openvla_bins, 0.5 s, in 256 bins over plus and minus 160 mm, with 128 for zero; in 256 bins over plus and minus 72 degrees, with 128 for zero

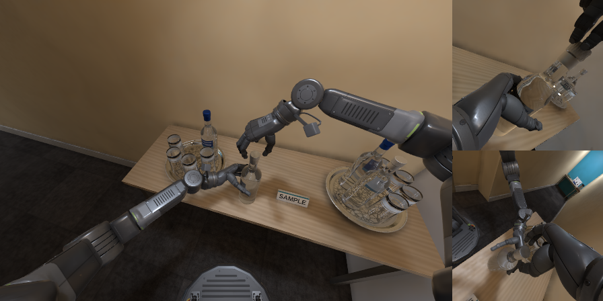R 93 9 539, 0 67 74, -100 2 -2, 47, tips 15 16 124, 23 79 125, 7 78 125, -10 40 66, -22 40 59. L 97 119 647, 89 45 -4, -37 69 -62, 90, tips 16 6 124, 21 -99 126, 4 -99 125, -12 -100 122, -27 -98 106. Base. Head 0 47. Camera 699, 0 -67 -74

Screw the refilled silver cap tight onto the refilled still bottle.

128 131 132 128 128 128 115 128 131 128 128 126 128 128 126 128 128 128 128 128 128 128 128 128 128 128 128 128 239 128 128 128 128 128 128 128 128 128 128 128 128 128 128 128 128 128 128 128 128
